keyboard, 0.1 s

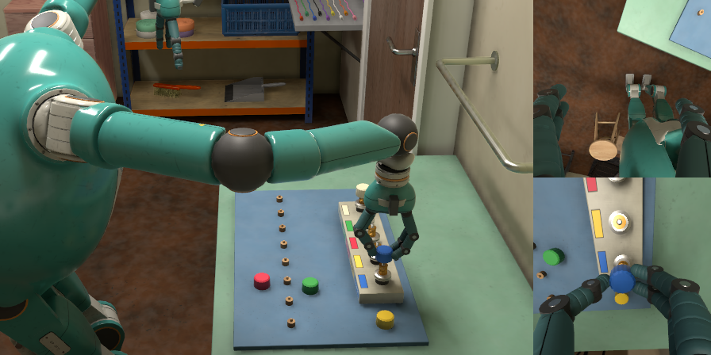R 215 769 1107, -1 100 0, 100 1 2, 23, tips 0 -22 145, 12 18 146, -12 19 146. L -224 567 1618, 0 100 0, 33 0 -94, 126, tips 0 75 145, 12 -74 147, -12 -74 147. Base. Camera 880, 0 49 87, 100 0 0

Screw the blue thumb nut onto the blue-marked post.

R> f1 x15
